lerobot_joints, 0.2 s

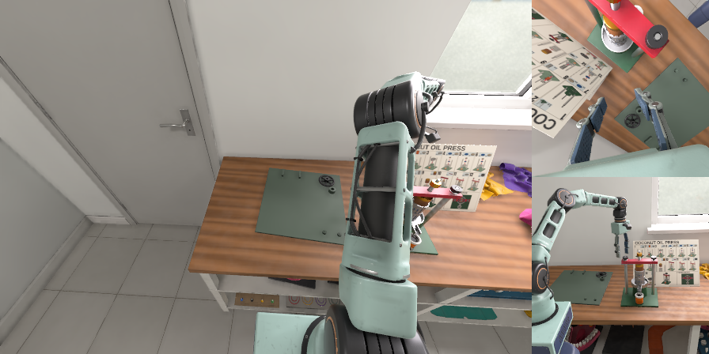R joints 6 54 -42 62 32 76 86, 591 -282 227, -2 -3 -100, -79 62 0, 64. Torso joints 399. Base. Camera 1 140 737, 70 4 -71, 6 -100 0
{"j1.pos": 5.6, "j2.pos": 53.7, "j3.pos": -41.9, "j4.pos": 61.8, "j5.pos": 31.7, "j6.pos": 75.6, "j7.pos": 85.6, "grip.pos": 46, "t1.pos": 398.6, "forward.pos": 0.0, "left.pos": 0.0, "turn_left.pos": 0.0}

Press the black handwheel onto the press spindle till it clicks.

{"j1.pos": 4.2, "j2.pos": 54.8, "j3.pos": -38.0, "j4.pos": 61.6, "j5.pos": 29.3, "j6.pos": 72.1, "j7.pos": 72.7, "grip.pos": 65, "t1.pos": 398.9, "forward.pos": -0.1, "left.pos": -0.1, "turn_left.pos": 0.0}
